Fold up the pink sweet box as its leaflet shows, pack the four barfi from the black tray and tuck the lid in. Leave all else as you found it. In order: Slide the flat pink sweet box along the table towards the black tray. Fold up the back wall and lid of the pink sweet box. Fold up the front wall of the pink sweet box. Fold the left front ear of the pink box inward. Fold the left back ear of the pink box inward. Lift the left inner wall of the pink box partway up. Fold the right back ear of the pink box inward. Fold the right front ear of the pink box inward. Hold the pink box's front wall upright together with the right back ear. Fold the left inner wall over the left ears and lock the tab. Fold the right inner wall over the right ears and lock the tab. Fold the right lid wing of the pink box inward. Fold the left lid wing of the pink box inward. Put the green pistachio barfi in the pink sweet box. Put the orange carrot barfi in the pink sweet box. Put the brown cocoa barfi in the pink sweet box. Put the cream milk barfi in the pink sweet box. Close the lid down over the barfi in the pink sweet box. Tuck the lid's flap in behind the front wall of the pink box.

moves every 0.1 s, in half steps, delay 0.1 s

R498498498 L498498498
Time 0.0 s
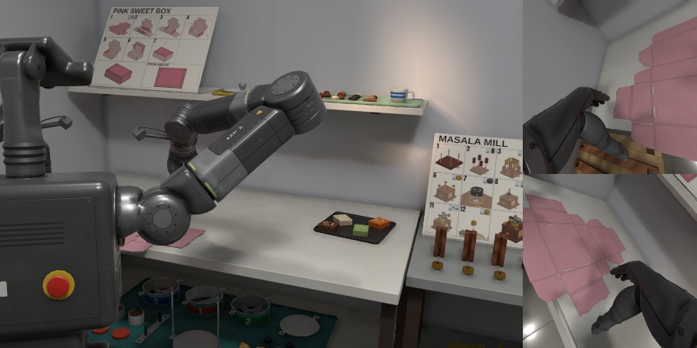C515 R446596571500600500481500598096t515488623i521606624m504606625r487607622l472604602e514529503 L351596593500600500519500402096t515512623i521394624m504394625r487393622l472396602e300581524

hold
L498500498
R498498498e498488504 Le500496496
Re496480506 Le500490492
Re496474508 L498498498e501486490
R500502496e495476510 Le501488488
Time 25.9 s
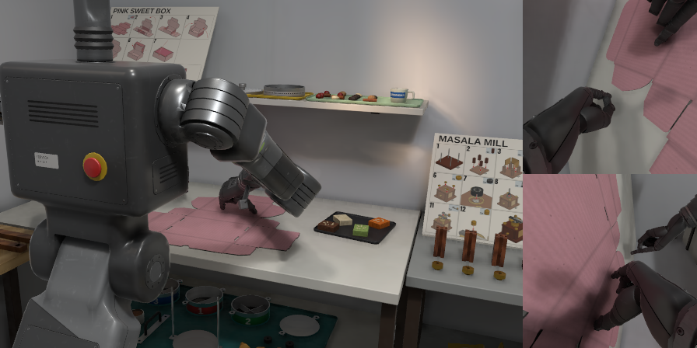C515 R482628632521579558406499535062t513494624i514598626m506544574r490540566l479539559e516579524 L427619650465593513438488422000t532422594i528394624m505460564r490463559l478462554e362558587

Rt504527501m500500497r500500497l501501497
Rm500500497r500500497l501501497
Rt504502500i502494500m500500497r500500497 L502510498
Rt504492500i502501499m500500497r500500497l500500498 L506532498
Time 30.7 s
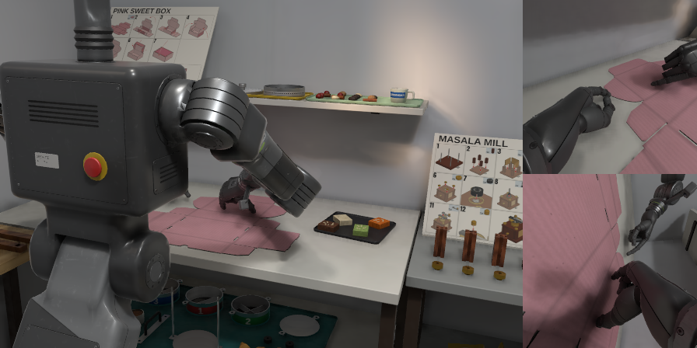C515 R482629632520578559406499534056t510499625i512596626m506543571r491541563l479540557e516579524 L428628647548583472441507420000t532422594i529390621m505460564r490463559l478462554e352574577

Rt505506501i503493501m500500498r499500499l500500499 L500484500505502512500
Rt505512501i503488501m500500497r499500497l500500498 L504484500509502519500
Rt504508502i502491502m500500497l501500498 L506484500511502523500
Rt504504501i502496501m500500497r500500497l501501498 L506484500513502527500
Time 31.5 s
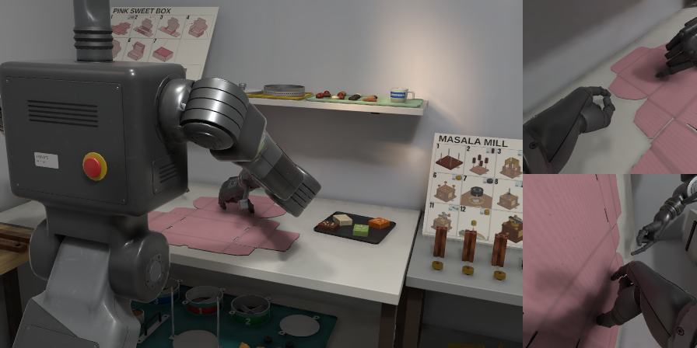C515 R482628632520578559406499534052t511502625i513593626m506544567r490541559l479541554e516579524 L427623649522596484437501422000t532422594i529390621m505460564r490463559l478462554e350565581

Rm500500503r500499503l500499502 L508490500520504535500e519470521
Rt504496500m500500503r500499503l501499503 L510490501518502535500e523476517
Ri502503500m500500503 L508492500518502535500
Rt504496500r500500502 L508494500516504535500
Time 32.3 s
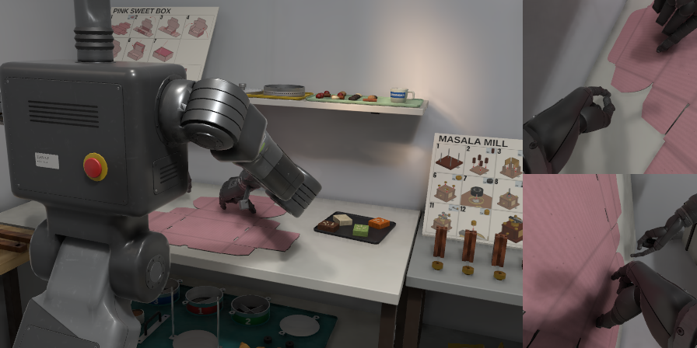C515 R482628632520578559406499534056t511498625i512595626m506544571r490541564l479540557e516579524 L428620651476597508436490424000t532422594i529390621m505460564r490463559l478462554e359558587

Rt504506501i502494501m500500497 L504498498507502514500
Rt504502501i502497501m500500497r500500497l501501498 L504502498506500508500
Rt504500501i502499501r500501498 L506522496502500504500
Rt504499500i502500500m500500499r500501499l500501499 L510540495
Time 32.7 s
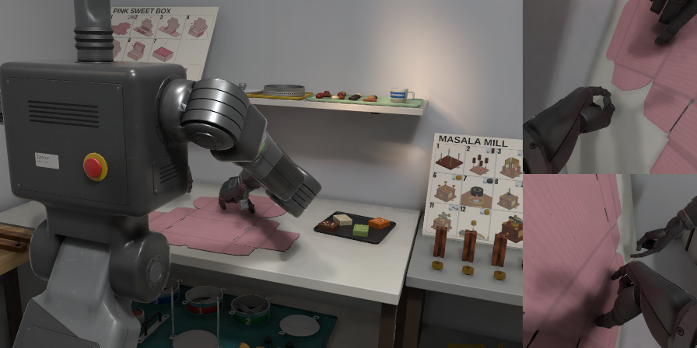C515 R482628632520578559406499534054t511500625i513594626m506544568r490541560l479540555e516579524 L428620652466593514436488424000t532422594i529390621m505460564r490463559l478462554e362557588

Rt504498500i502501500m500500502r500500501l500500501 L510538495
Rt504501500i502498500 L508522496
Rt504500500i502499500 L508506496500500498500
Rt504499500i502500500 L506504494498500498500
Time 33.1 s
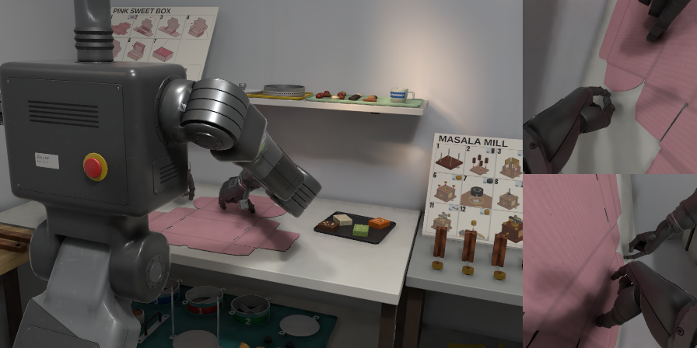C515 R482628632520578559406499534054t511500625i513594626m506544568r490541560l479540555e516579524 L430626651465593514436487424000t532422594i528390621m505460564r490463559l478462554e365560587

Rt504498500i502501500m500500501r500500501l500500501 L506504494496500494500
Rm500500502r500500502 L506504494495500488500
Rt504497500i502502500l500499502 L502506496489500479500i502501500
Rm500500502r500500502 L498506498485500473500e474502495
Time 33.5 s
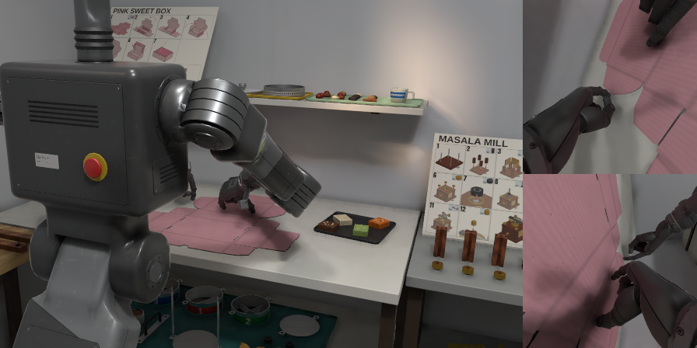C515 R482628632520578559406499534055t511500625i513595626m506544569r490541561l478540556e516579524 L432627651470595512436490424000t532422594i528390621m505460564r490463559l478462554e365561587

L496508500482500469500
Ri502502500m500500502r500500502l501500501 L494508500482502467500i503501500
L496508498482502465500
L496508498482502465500i504501500
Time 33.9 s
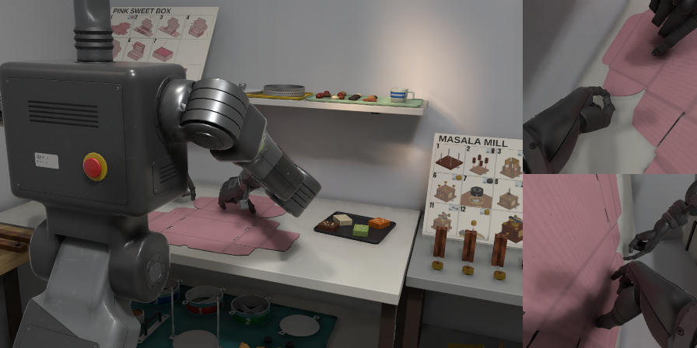C515 R482628632520578559406499534056t511498625i512595626m506544571r490541563l478539557e516579524 L432629651490600502435495425000t532422594i527390621m505460564r490463559l478462554e359562585

Rl500500501 L498508498480502465500
Rt504498500 L500508498480502465500
Ri502502500 L500508498482502465500i504502501
Rm500500501 L502508498482504465500
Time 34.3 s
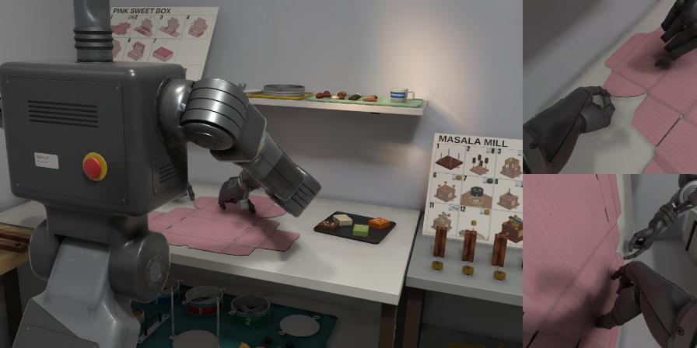C515 R482629632520578559406499534057t511498624i512595625m506544572r490541564l479539558e516579524 L431631651515598489434501425000t532422594i527390621m505460564r490463559l478462554e356566583

L504506496486504471500i505501501
L504506494489504477500
L506502492493504488500
L506498494494502494500i505500500
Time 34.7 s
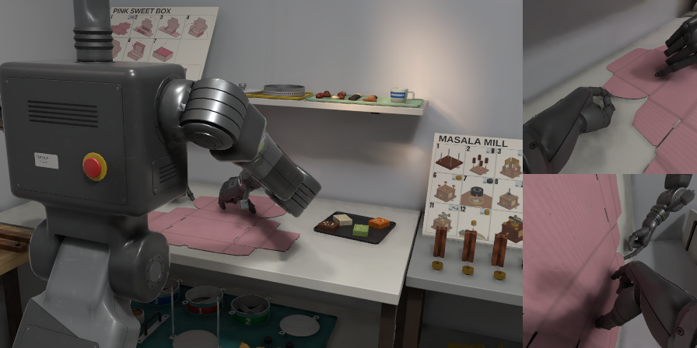C515 R482629632520578559406499534058t511497624i512596625m506544573r490541564l479539558e517579524 L431632651535591479435508424000t532422594i528391622m505460564r490463559l478462554e358572580

L508492492492502492500i505499499
L511488491491502485500i504499499
L515482489489502481500i504499499
L517478485489500481500
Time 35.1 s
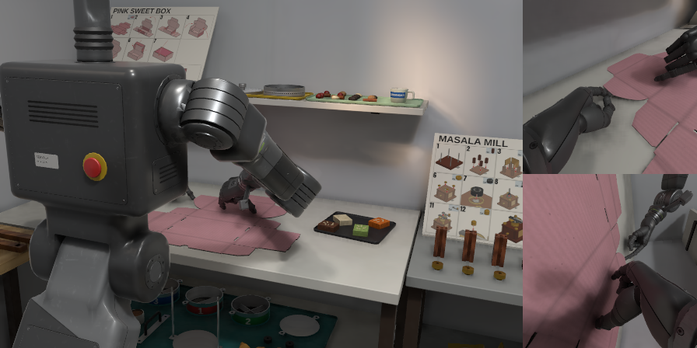C515 R482629632520578559406499534059t511496624i512596625m506544573r490541564l479539558e517579524 L432631651542587475436508424000t532422594i529390622m505460564r490463559l478462554e359573580

L525478477489498483500
L530486474491496489500i499500500
L532494474492496492500i497500500
L531500476496498494500i497500500e500506496
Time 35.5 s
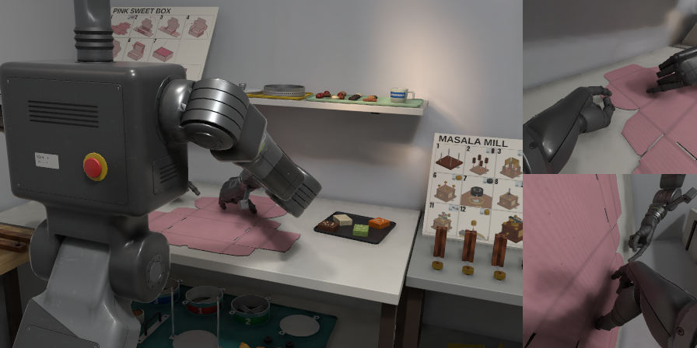C515 R482629632520578559406499534059t511496624i512596625m506544573r490541564l479539558e517579524 L437628647552580469439510422000t532422594i532390621m505460564r490463559l478462554e358575578

L521504483i498500500
L504502494
L482500505502500504500
L463502512502500508500
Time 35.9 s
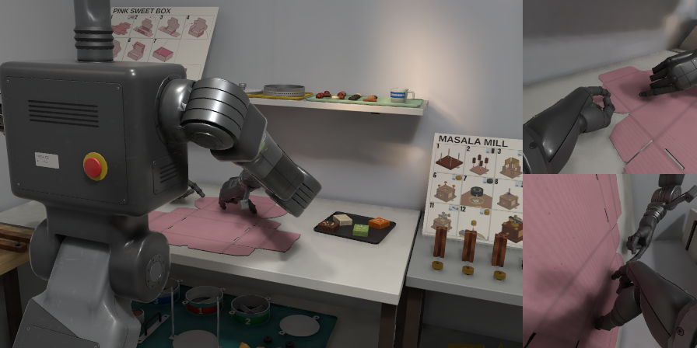C515 R482629632520578559406499534060t511495624i512596625m506544573r490541564l479539558e516579524 L441629644554578469440510421000t532422594i529390621m505460564r490463559l478462554e358576578

L457504516503500510500
L463508514505500512500
L475504509
hold
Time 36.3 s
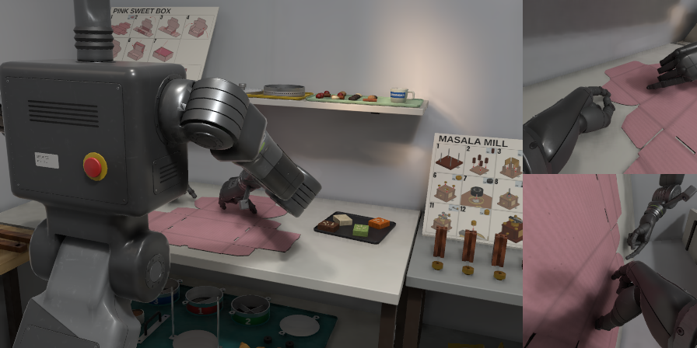C515 R482629632520578559406499534060t511495624i512596625m506544573r490541564l479539558e516579524 L433630647549582470439508421000t532422594i529390621m505460564r490463559l478462554e356574578

hold
hold
hold
L488488503
L477478509
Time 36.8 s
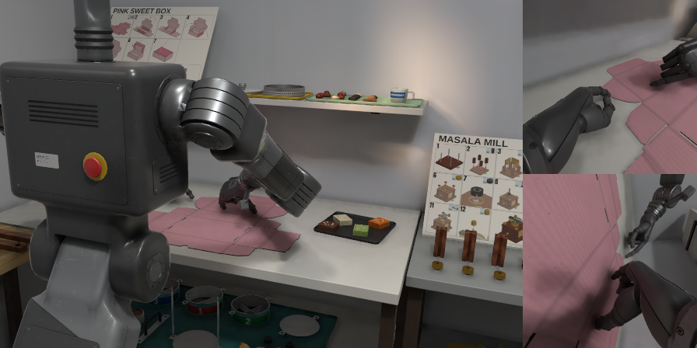C515 R482629632520578559406499534060t511495624i512596625m506544573r490541564l479539558e516579524 L432630647548583471439507421000t532422594i529390621m505460564r490463559l478462554e356574578

L479476509502500504500
L492480502504502506500
L500482500507502512500
L504484500509502517500
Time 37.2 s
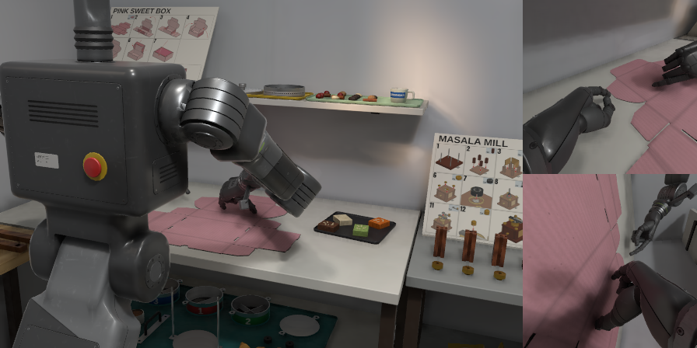C515 R482629632520578559406499534060t511495624i512596625m506544573r490541564l479539558e516579524 L428626649545585472438507422000t532422594i529390621m505460564r490463559l478462554e353572579

L504484500513502523500
L504484500515502527500
L506484500516502531500e495462518
L508484500516502533500e501460520
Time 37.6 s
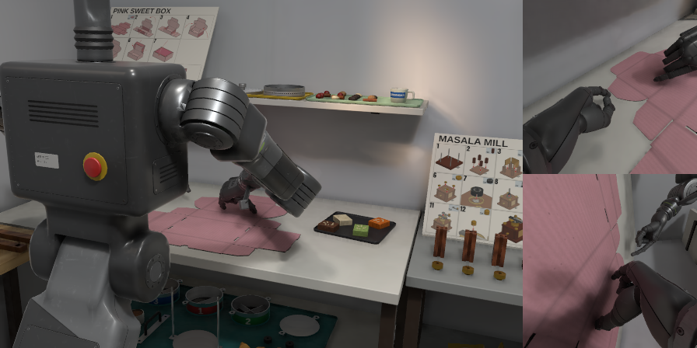C515 R482629632520578559406499534060t511495624i512596625m506544573r490541564l479539558e516579524 L428624650530593480436503423000t532422594i529390621m505460564r490463559l478462554e351567581

L508486500518502533500
L508488498518502535500
L508488498520504537500
L508490498520504537500
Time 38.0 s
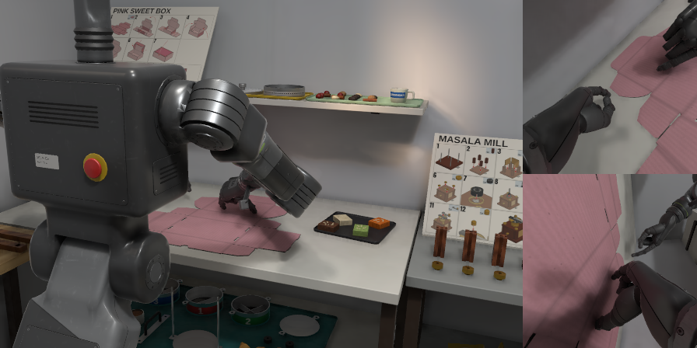C515 R482629632520578559406499534060t511495624i512596625m506544573r490541564l479539558e517580524 L428622650506599492435497424000t532422594i529390621m505460564r490463559l478462554e352560584

L508492500518502535500
L508492500516502533500
L508492498516502529500
L506494498515502527500
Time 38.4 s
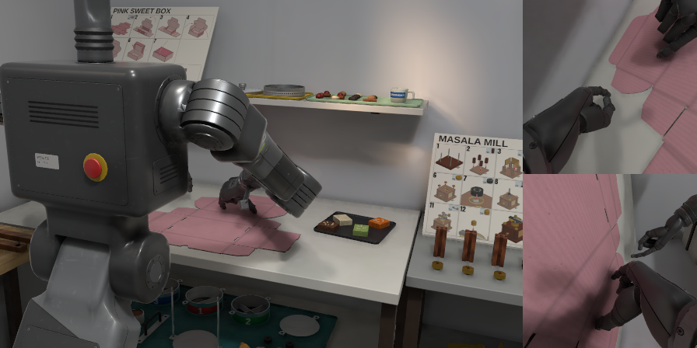C515 R482629632520578559406499534060t511495624i512596625m506544573r490541564l479539558e517580524 L429620651482598504435491425000t532422594i529390621m505460564r490463559l478462554e357557587

L504496498513502523500
L504496500511502519500
L502498498507502512500
L502504498504500508500
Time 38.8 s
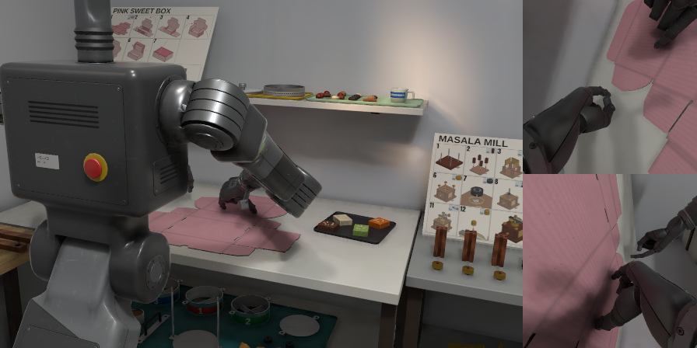C515 R482629632520578559406499534060t511495624i512596625m506544573r490541564l479539558e517580524 L429620652468594513436488424000t532422594i529390621m505460564r490463559l478462554e362556588

L506524496
L510542495
L510538495
L508520496
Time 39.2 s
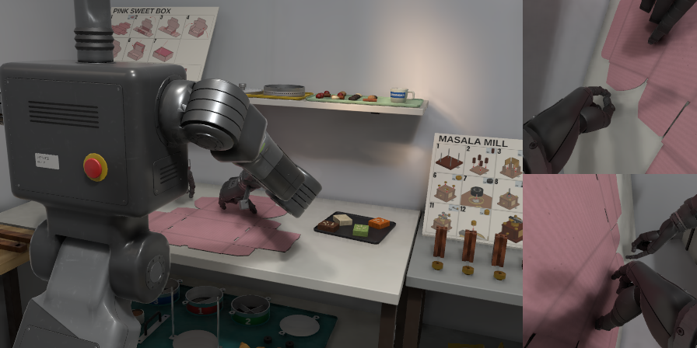C515 R482629632520578559406499534060t511495624i512596625m506544573r490541564l479539558e517580524 L430626651465593514436487424000t532422594i529390621m505460564r490463559l478462554e365558588

L508504496
L506504494498500498500e504496500
L506504494494500492500
L506506494493502488500i502500500
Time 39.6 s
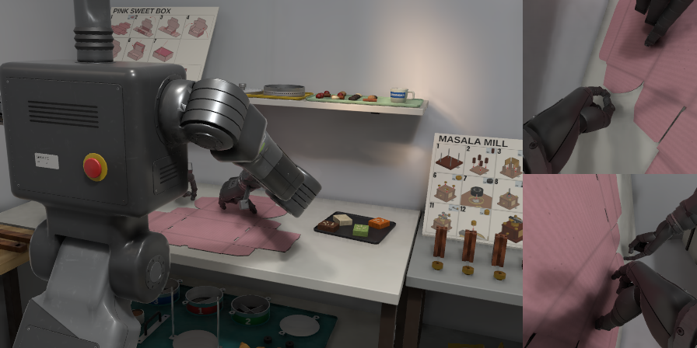C515 R482629632520578559406499534060t511495624i512596625m506544573r490541564l479539558e516579524 L432627651467593514436488424000t532422594i527390621m505460564r490463559l478462554e366559588

L500506496489500479500
L496508498485500473500i503501500
L494508500482500467500
L494510500480502465500
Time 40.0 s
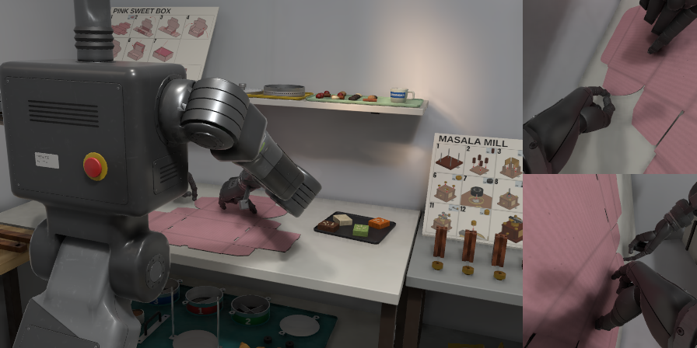C515 R482629632520578559406499534060t511495624i512596625m506544573r490541564l479539558e516579524 L433628650482598506435493425000t532422594i528389621m505460564r490463559l478462554e363560587

L496510500480502465500
L498508498482502467500i504502501
L498508498482502465500
L500508498480502465500
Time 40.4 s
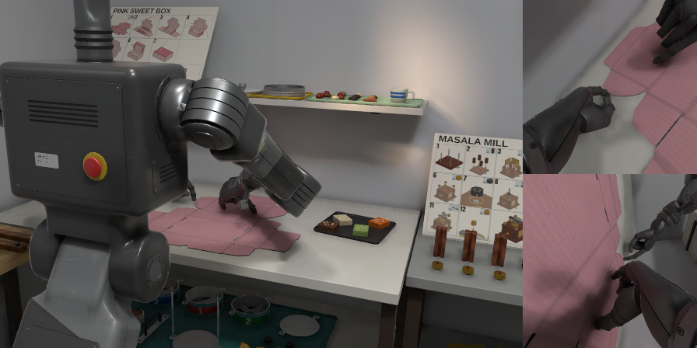C515 R482629632520578559406499534060t511495624i512596625m506544573r490541564l479539558e516579524 L432630651507600494434500425000t532422594i527390621m505460564r490463559l478462554e358563585

L500510498480502465500
L502508496482504467500
L502508494486504471500i504501500
L504506494489504479500
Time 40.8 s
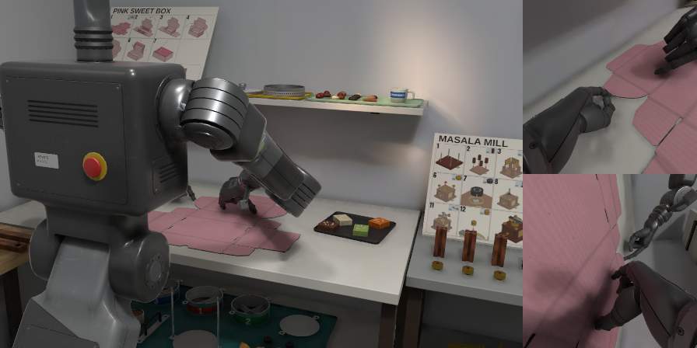C515 R482629632520578559406499534060t511495624i512596625m506544573r490541564l479539558e516579524 L432632651530593481434506425000t532422594i528390621m505460564r490463559l478462554e357569582

L506502494493504488500i504501500
L508498494494504494500
L510492493492504492500
L511486491491502487500
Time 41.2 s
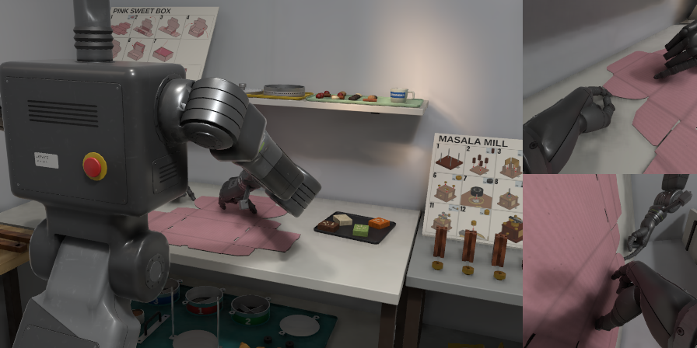C515 R482629632520578559406499534060t511495624i512596625m506544573r490541564l479539558e517579524 L432632651538589477435508425000t532422594i528391621m505460564r490463559l478462554e359572580

L515480487489502483500i505500500
L517476485489500481500
L525480477489498483500
L534484472491498487500e492504496
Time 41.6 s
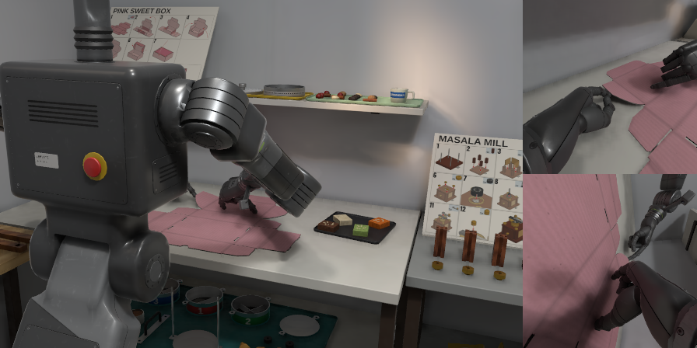C515 R482629632520578559406499534060t511494624i512596625m506544573r490541564l479539558e517579524 L434629649549582471437510423000t532422594i529391622m505460564r490463559l478462554e360573580

L538492468492498492500
L536498472496500494500
L523502479
L508498492i501499500
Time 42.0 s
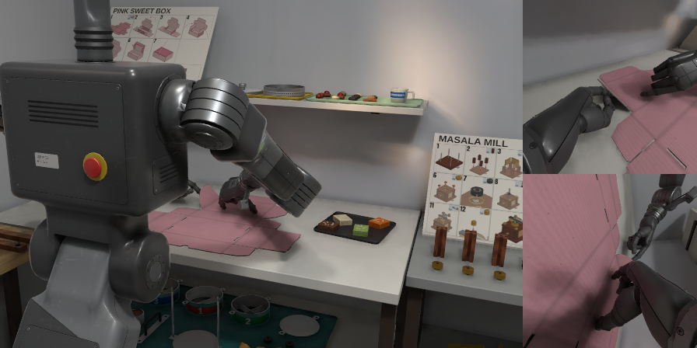C515 R482629632520578559406499534060t511495624i512596625m506544573r490541564l479539558e517579524 L441628644554578468439510421000t532422594i531391622m505460564r490463559l478462554e358575578

L486498503502502504500i501499500
L467502512504502508500
L457504516505502510500i500498499
L461506514505500512500i499499499
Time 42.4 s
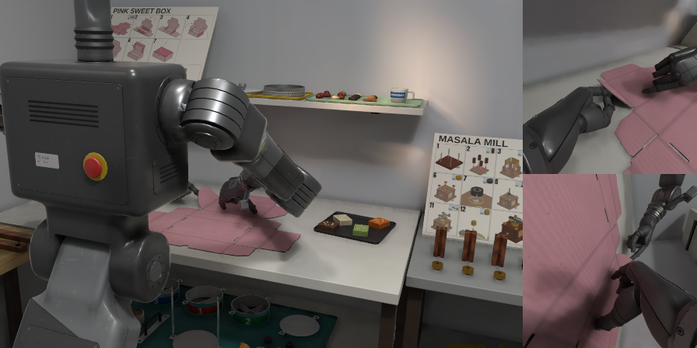C515 R482629632520578559406499534060t511495624i512596625m506544573r490541564l479539558e516579524 L437629645551580469439509421000t532422594i531390622m505460564r490463559l478462554e358574578

L477502509
Li499500500
Li499501500
L500498498
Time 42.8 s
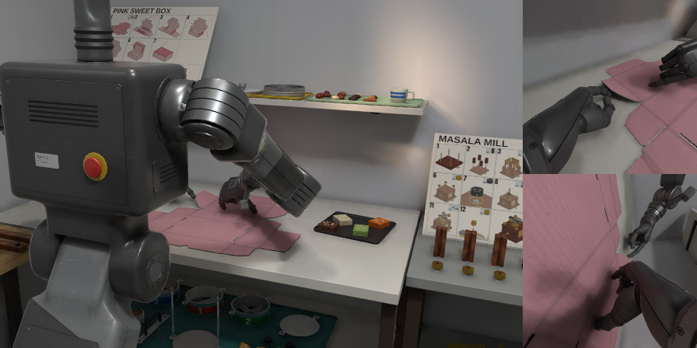C515 R482629632520578559406499534060t511495624i512596625m506544573r490541564l479539558e516579524 L433630647547583470438507422000t532422594i530390621m505460564r490463559l478462554e356573579

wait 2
R500490494
R497474488
R486470469i502501500
R471478444500502500500t501499500i501502500m500500501r500499501l500500501
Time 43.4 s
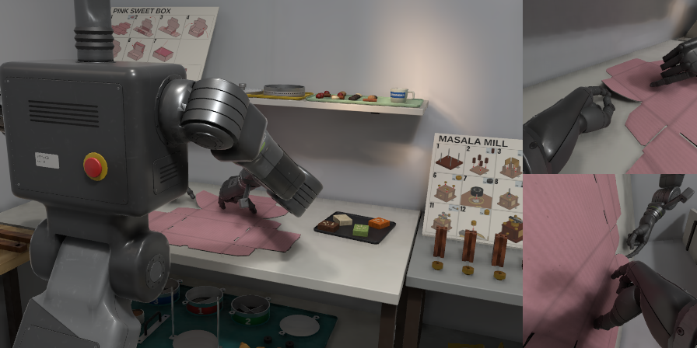C515 R482627631520579558406499534060t514496624i514597626m506544573r490541565l479539558e518579524 L432630647547583470438507422000t532422594i529391621m505460564r490463559l478462554e356573579

R459490418500504500500
R470494436r500500501
hold
R500498498
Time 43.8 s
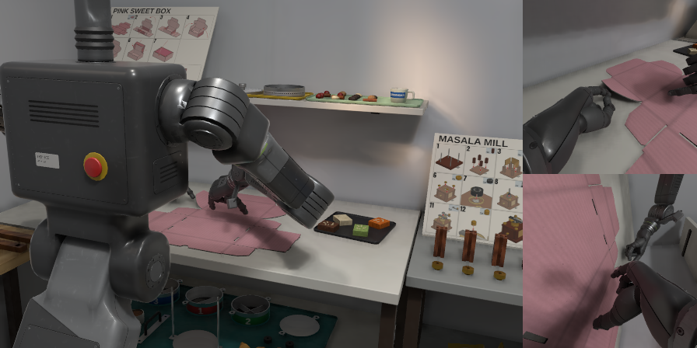C515 R475624619522579558407500536062t515495624i515599625m506544574r490540565l478539559e523583515 L432630647547583470438507422000t532422594i529391621m505460564r490463559l478462554e356573579

hold
hold
hold
R489496477 L502498496
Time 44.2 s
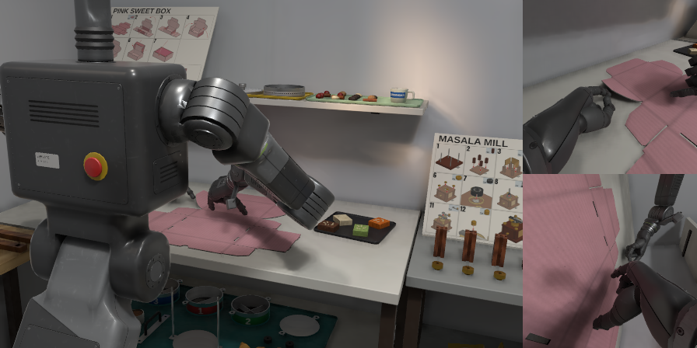C515 R475624619522579557407500536062t515495624i515599625m506544574r490540566l478539559e523583515 L433630647547583470438507422000t532422594i529391621m505460564r490463559l478462554e356573579

R478498457502502500500 L504500498
R464498432
R455498415500502500500
R443500405
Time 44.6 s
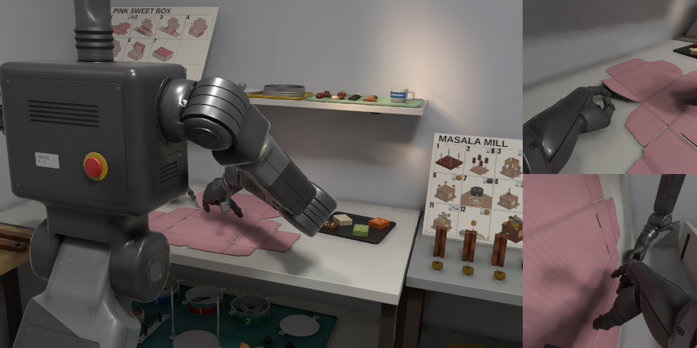C515 R471624612522579558407499536062t515495624i515599625m506544574r490540566l478539559e523586510 L433631647547583470438507422000t532422594i529391621m505460564r490463559l478462554e357573579

R439502402
R439504410
R443508419
R457510441
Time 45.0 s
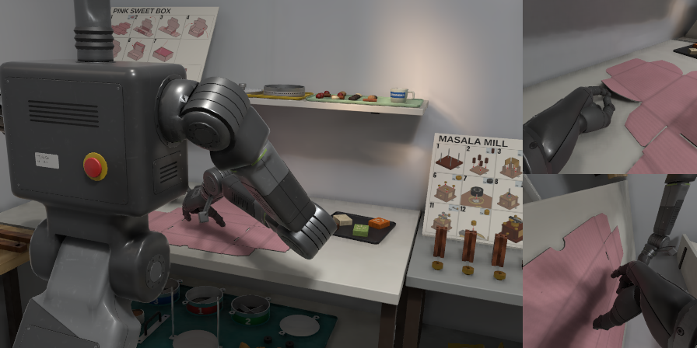C515 R459625593522579558407500537062t515495624i515599625m506544574r490540566l479539559e522594500 L433630647547583470438507422000t532422594i529391621m505460564r490463559l478462554e357573579

R474514462
R489518483
R496524494 L502498498
R500520498 L510498495500500498500
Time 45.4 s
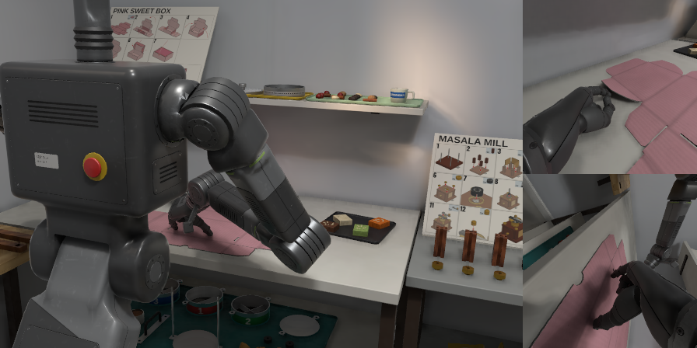C515 R453628584523579557407500537062t515495624i515599625m506544574r490540566l479539559e518598494 L433630647547583470438507422000t532422594i529391621m505460564r490463559l478462554e357573579

R504518498t502502501i501500500 L519496489498500496500
R504518498t504503501i502500500 L531498484496502492500
Ri503500500 L539496482495502488500
R506516500t506504501i504500500 L541496478497500486500
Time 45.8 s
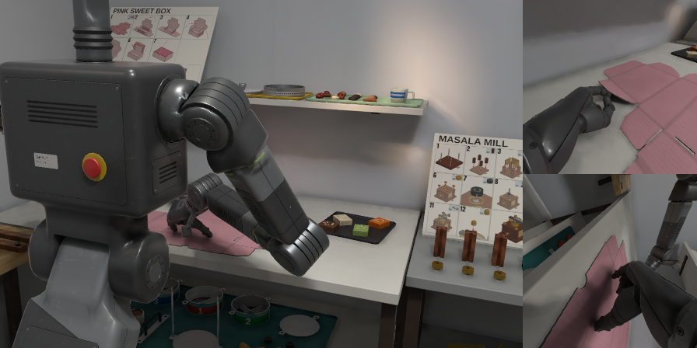C515 R452629584523578558407499537063t511493624i512598625m506544574r490540566l479539559e518599494 L436630646550581469438508422000t532422594i529391621m505460564r490463559l478462554e358574578

Rt508505501 L537494476503500486500i500500501
Ri505500501 L521496477511504483500
Rt509505501i506500501 L509490480519506479500i501500500
Rt509506502i506499501 L497480480519512475500i502500500
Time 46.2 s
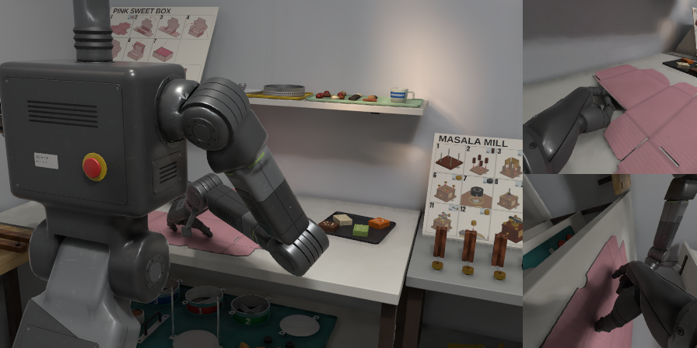C515 R452629584523578558407499537064t511493623i512599625m506544574r490540566l479539559e518599494 L443629641558576470439516422000t532422594i527390622m505460564r490463559l478462554e358579576

Rt510507502i506499501 L493468478518518473500i503500500
Rt510507502i506499501 L493464478519522479500
Rt510508502 L493464478521526485500i504501500
Rt511509502i506499501 L491466479525528489500
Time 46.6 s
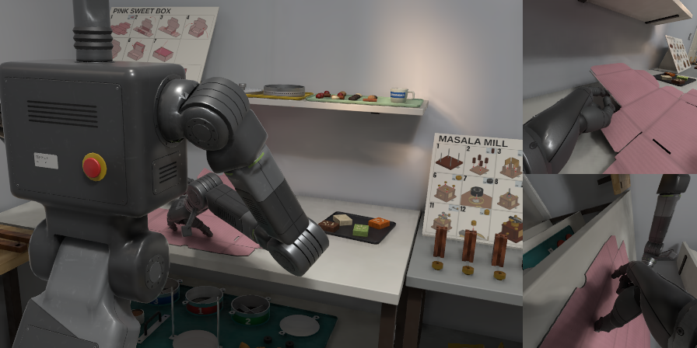C515 R452628584523578559407499537064t512492623i513599625m506544574r490540566l479539559e518599494 L442624638567569474437536431000t532422594i526388621m505460564r490463559l478462554e356584571

Ri507499501 L489472481527528491500
Rt512510502 L491478481526530495500i505503501
Rt512510502 L491482483526530497500i506504501
Rt512511502 L493482484528530500500i506504501
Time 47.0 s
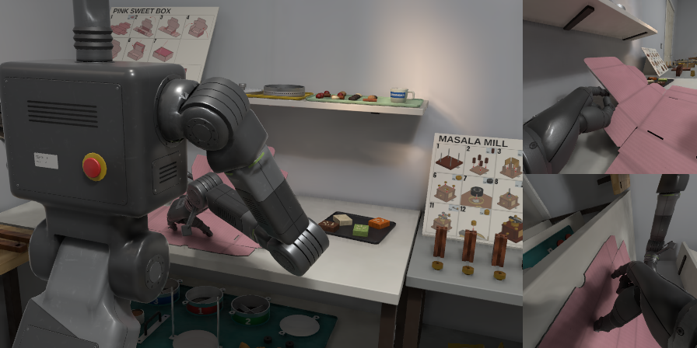C515 R452628584523578559407499537064t513492624i514599625m506544574r490540566l479539559e518599494 L439619635567570474429550450000t532422594i526388621m505460564r490463559l478462554e355584571

Rt512511502 L495484484530530504500i507503501e499480516
Rt512512502i506499501 L495486486528530508500
R504520496496500502500 L495486486528530510500i507500500
Rt512513503 L495488484528530510500i506498499
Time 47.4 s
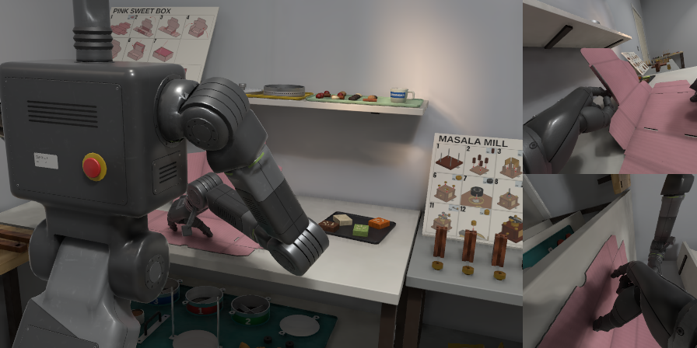C515 R453628585523578559407499537064t514493624i515599625m506544574r490540566l479539559e518599494 L436616633561575476421556474000t532422594i528394623m505460564r490463559l478462554e355581573

L493490482526532509500i505497499
Ri505498501 L493492482525532511500i503496498
Rt512513502 L493490482525530513500i503496498
L489496473523526515500i502497498
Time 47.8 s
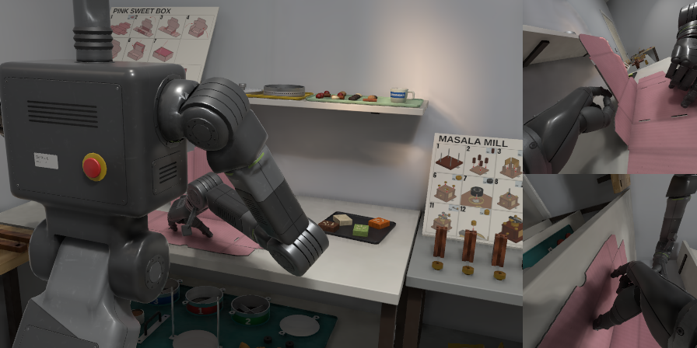C515 R453628585523578558408499538063t515494625i516599625m506544574r490540566l479539559e518599494 L434614631552583479416554500000t532422594i531392622m505460564r490463559l478462554e356577576

Ri504497501 L486500463519520519500i502497499
Rt512513501 L481508449515512525500i501498499
L477514441513504527500
L477522441507494526500i500501500
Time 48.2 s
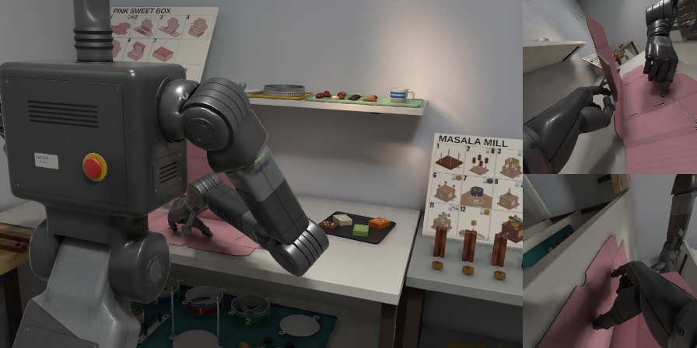C515 R453628584524578558408500538063t515494624i516600625m506544574r490540566l479539559e518599494 L431614624539591485411542518000t532422594i532389620m505460564r490463559l478462554e350575575

L481524449503486524500i499500500e437488474
Ri503496501 L486522463499482518500i499500501
L491518473499486510500i498500501
Rt512514502i503495501 L497510486500492506500
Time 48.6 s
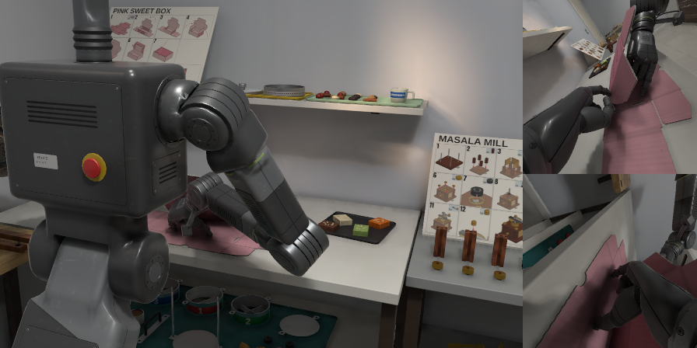C515 R453628584523578558407499538063t515494624i516600625m506544574r490540566l479539559e518599494 L426618614526596490405527512000t532422594i532389621m505460564r490463559l478462554e338573570

Rt513514502 Li497501500
L506504504500500502500
R502520496i503495501 L509498515500502500500
Rt513515502i503494501 L518484543498504494500i499502501
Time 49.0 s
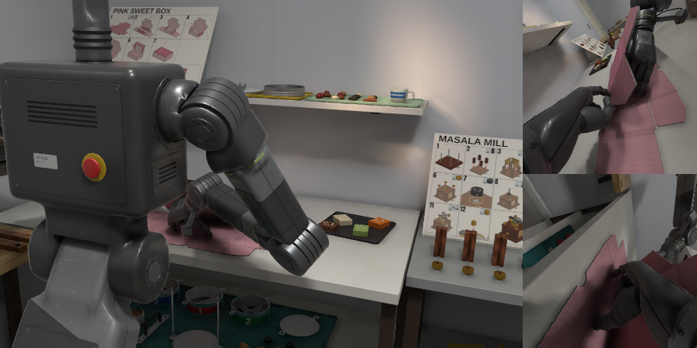C515 R453628584523578558407500538063t514494624i515600625m506544574r490540566l479539559e518599494 L425618612526596490404526509000t532422594i529389621m505460564r490463559l478462554e335573569

L528472574495506486500i498501501
L537480592491502479500i498502501
Rt514515502i503493502 L535496592489496477500i499502501
L517516583485486481500
